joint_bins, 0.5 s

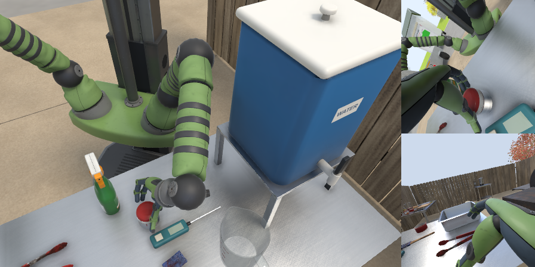R joints -10 23 -5 94 75 33 -57, 713 -53 170, 8 79 -61, 94 14 30, 118, tips 15 -28 141, 23 110 144, 6 110 144. L joints 8 23 -10 82 20 94 -163, 580 340 53, 28 -30 -91, 74 68 0, 87, tips 13 10 143, 22 -93 144, 5 -92 144. Torso joints 312. Camera 912 575 811, -65 -16 -74, -26 97 1

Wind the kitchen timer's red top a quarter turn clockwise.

128 128 128 128 128 128 128 255 128 128 128 128 128 128 128 128 128 126 117 132 100 129 163 147 210 128 130 128 128 129 128 128 128 128 128
